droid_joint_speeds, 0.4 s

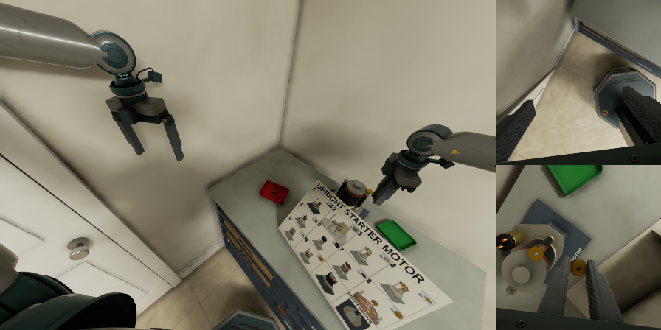R joints 101 56 -111 101 -86 77 -38, 600 -374 1100, 0 0 -100, -99 15 0, 23. L joints -23 128 27 120 120 -73 42, 469 371 1290, 0 0 -100, 0 -100 0, 128. Torso joints 877. Base. Camera 137 18 1608, 72 16 -68, 21 -98 0

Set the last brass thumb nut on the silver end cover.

[-0.08, -0.26, 0.08, -0.37, 0.05, 0.03, -0.83, 1.00, 0.00, 0.00, 0.00, 0.00, 0.00, 0.00, 0.00, 0.00, 0.000, 0.000, 0.000, 0.000]
